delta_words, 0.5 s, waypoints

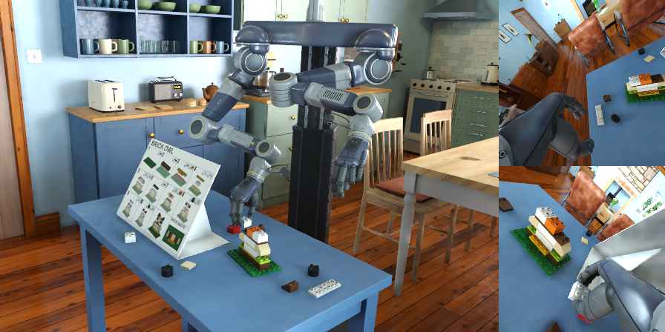R 3 578 1352, 0 100 0, -72 0 -69, 25, tips 14 27 124, 23 67 126, 7 68 125, -10 43 56, -22 41 51. L 266 399 1168, 0 100 0, 50 0 86, 46, tips 15 -16 124, 24 -77 125, 7 -78 125, -10 -40 66, -22 -39 60. Base. Camera 641, 1 28 96, 100 -3 0

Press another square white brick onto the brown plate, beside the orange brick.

R right 7 up 54 near 75 cw 10 close 15t505537484i497479493m498481492r500500500l501499501 L right 0 close 1t500500500i500500500m500499500r500500500l500500500 B500500500
